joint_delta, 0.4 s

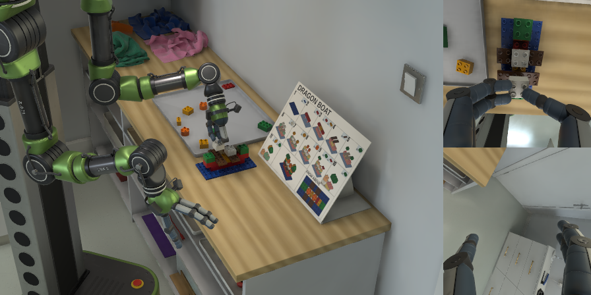R joints 6 -1 116 0 -106 -1, 560 -268 973, 75 -7 -66, 66 -5 75, 126, tips 0 -75 146, 12 74 147, -12 74 147. L joints 24 -9 110 38 -87 111, 423 299 867, 0 0 -100, 68 -74 0, 14, tips 0 16 130, 12 -16 131, -12 -15 131. Torso joints 697. Base. Camera 1056 -1452 2106, -28 78 -56, 94 33 0

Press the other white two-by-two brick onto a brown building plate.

R500500500499500500500i500500500m500500500 L500499494503505495486t500494497i500504498m500504498 B500500500
